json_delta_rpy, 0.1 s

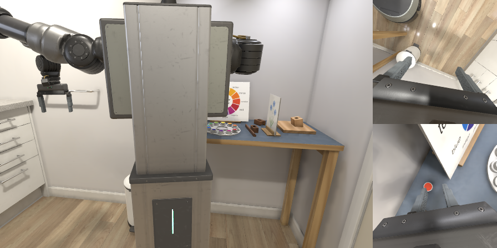R 657 -175 872, 20 -42 -88, -89 -45 1, 38. L 343 533 974, 0 0 -100, 0 100 0, 110. Base. Camera -603 3 1170, 95 -9 -28, -9 -100 0

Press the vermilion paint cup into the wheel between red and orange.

{"right": {"position": {"x": 6.4, "y": -0.8, "z": -5.3}, "rotation": {"roll": -0.4, "pitch": -0.5, "yaw": 0.4}}}
